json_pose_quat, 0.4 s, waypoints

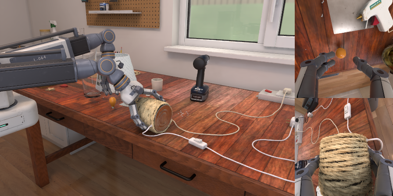R 506 534 70, 50 46 -73, -6 -82 -56, 110, tips 0 -63 146, 12 64 147, -12 65 148. L 230 592 84, 22 -12 -97, 97 -7 22, 44, tips 0 31 146, 12 -30 147, -12 -29 147. Camera 1012 -130 422, -59 74 -33, 78 62 0
{"right": {"position": [0.506, 0.534, 0.070], "rotation": [0.277, -0.925, 0.104, -0.237], "gripper": 0.110, "thumb": [0.000, -0.063, 0.146], "index": [0.012, 0.064, 0.147], "middle": [-0.012, 0.065, 0.148]}, "left": {"position": [0.230, 0.592, 0.084], "rotation": [0.117, 0.729, 0.673, 0.039], "gripper": 0.044, "thumb": [0.000, 0.031, 0.146], "index": [0.012, -0.030, 0.147], "middle": [-0.012, -0.029, 0.147]}}

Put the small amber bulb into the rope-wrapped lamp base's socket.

{"right": {"position": [0.506, 0.535, 0.070], "rotation": [0.278, -0.925, 0.104, -0.236], "gripper": 0.095, "thumb": [0.000, -0.038, 0.148], "index": [0.012, 0.045, 0.150], "middle": [-0.012, 0.043, 0.150]}, "left": {"position": [0.229, 0.591, 0.043], "rotation": [0.114, 0.729, 0.674, 0.037], "gripper": 0.043}}
